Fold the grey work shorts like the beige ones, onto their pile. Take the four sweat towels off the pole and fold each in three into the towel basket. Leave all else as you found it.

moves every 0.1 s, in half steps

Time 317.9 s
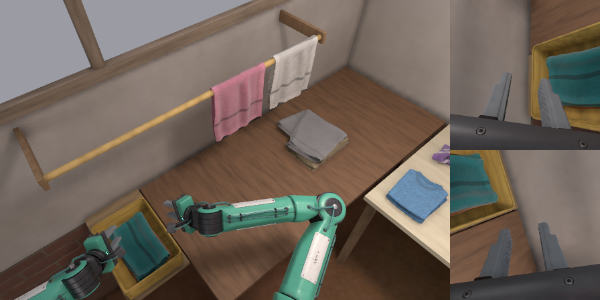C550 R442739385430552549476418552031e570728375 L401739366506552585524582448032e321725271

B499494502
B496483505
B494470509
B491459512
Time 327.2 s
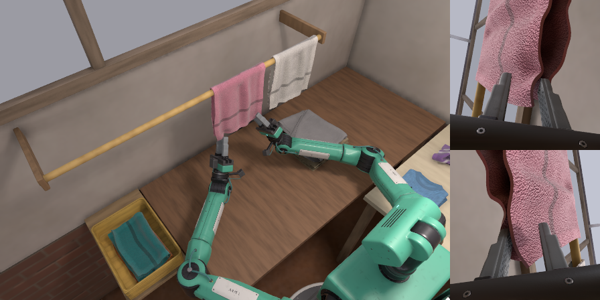C550 R520730489439421509553451430031e645778463 L488732462509421560447547570032e465768337

R488480499 L503478513503500503500
R488480497503500503500 L504478511
R490482498 L502482509502500500500
R494486499502500502500 L503486505
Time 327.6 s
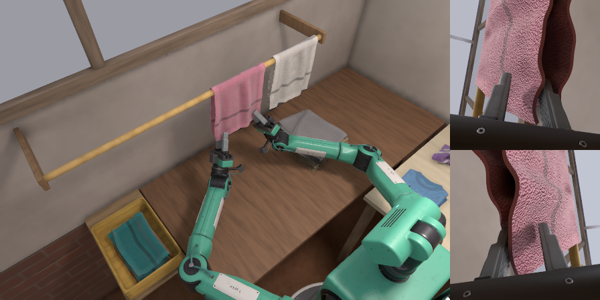C550 R518726489440420507554454429031e641776463 L488729464510420559446546571032e466766340

R498492498
hold
L500498498
hold
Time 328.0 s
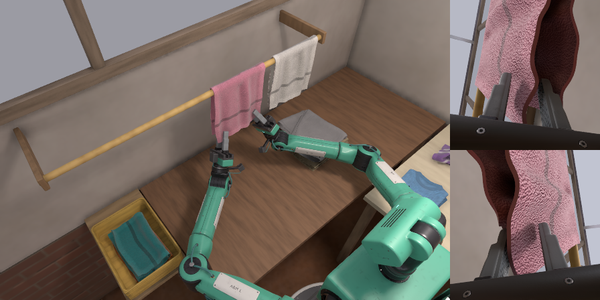C550 R517726489440420506554454429031e641776463 L488728465510420559446546571032e467766341

hold
hold
R502498498
hold
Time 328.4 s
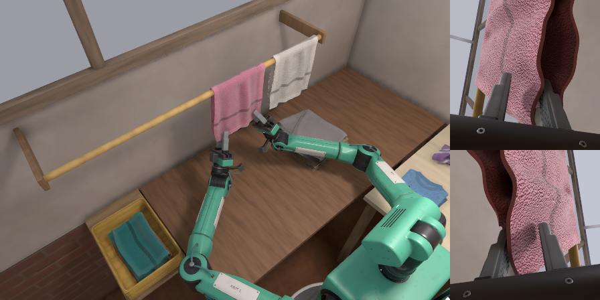C550 R517726489440420506554454429031e641776463 L488728465510420559446546571032e467766341

R502498498
hold
hold
hold
hold
